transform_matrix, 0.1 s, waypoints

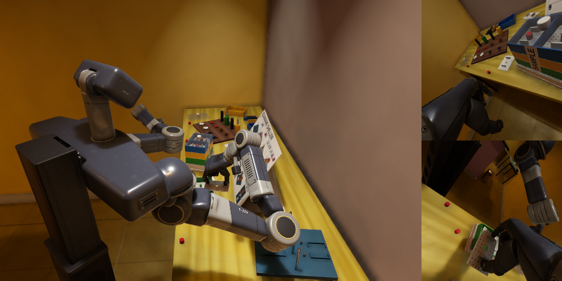R 378 -105 168, 20 12 -97, -52 85 0, 34, tips 15 12 124, 15 77 125, 6 45 63, -10 43 56, -22 42 51. L 537 415 102, -1 -1 -100, -99 -15 1, 39, tips 15 -10 124, 15 -84 125, 6 -44 74, -10 -40 66, -22 -39 60. Base. Camera -275 -671 795, 66 59 -46, 66 -75 -2
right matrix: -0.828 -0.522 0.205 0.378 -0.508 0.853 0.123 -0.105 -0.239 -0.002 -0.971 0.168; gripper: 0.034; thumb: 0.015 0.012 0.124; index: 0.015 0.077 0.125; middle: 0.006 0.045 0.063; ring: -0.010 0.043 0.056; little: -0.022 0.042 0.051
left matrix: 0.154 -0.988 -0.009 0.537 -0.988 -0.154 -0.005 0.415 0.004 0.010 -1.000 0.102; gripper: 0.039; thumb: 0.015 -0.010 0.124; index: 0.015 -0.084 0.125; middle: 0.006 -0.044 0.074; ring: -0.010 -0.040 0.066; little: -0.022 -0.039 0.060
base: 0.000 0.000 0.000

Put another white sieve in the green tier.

right matrix: -0.719 -0.671 0.180 0.377 -0.651 0.742 0.163 -0.038 -0.243 0.000 -0.970 0.140; gripper: 0.019; thumb: 0.016 0.025 0.123; index: 0.016 0.065 0.123; ring: -0.011 0.043 0.056; little: -0.021 0.042 0.051
left matrix: 0.154 -0.988 -0.009 0.538 -0.988 -0.154 -0.006 0.414 0.004 0.010 -1.000 0.102; thumb: 0.014 -0.009 0.124; ring: -0.010 -0.041 0.066; little: -0.021 -0.040 0.059
